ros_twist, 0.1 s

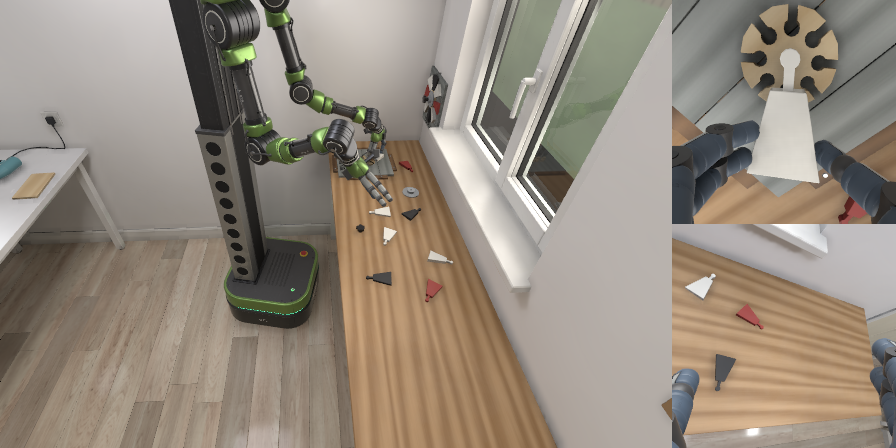R 549 -396 387, 66 -25 -71, 27 -81 53, 126, tips 0 -75 146, 12 74 147, -12 74 147. L 517 351 80, 3 -3 -100, 56 83 -1, 42, tips 0 30 145, 12 -26 146, -12 -31 147. Base. Camera 546 -1305 1092, -10 73 -67, 99 15 1

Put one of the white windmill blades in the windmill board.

right_twist: {linear: {x: 0.000, y: 0.000, z: 0.000}, angular: {x: 0.00, y: 0.00, z: 0.00}}
right_gripper: {position: 0.126}
right_thumb: {thumb_x: 0.000, thumb_y: 0.000, thumb_z: 0.000}
right_index: {index_x: 0.000, index_y: 0.000, index_z: 0.000}
right_middle: {middle_x: 0.000, middle_y: 0.000, middle_z: 0.000}
left_twist: {linear: {x: 0.000, y: 0.000, z: 0.000}, angular: {x: 0.00, y: 0.00, z: 0.00}}
left_gripper: {position: 0.027}
left_thumb: {thumb_x: 0.000, thumb_y: 0.000, thumb_z: 0.000}
left_index: {index_x: 0.000, index_y: 0.000, index_z: 0.000}
left_middle: {middle_x: 0.000, middle_y: 0.000, middle_z: 0.000}
cmd_vel: {linear: {x: 0.000, y: 0.000}, angular: {z: 0.00}}
